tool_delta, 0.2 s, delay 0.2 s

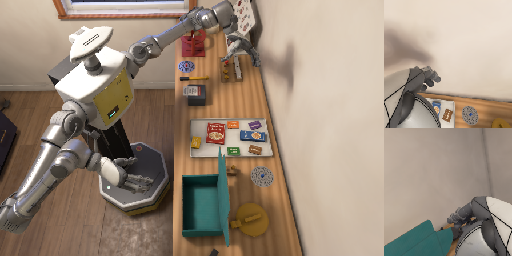R -176 861 393, 71 62 34, 52 -14 -84, 104, tips 9 -10 133, 25 112 135, 7 113 135, -11 113 131. L 213 813 866, -11 67 -74, -90 -38 -21, 104, tips 6 38 116, 25 -139 115, 7 -140 114, -11 -140 112. Base. Camera 2194, 0 83 55, 100 0 0

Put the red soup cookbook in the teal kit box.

R500500500500500500500 L444481562505484509500t501483511i500519515m500518515r500519515 B500500500
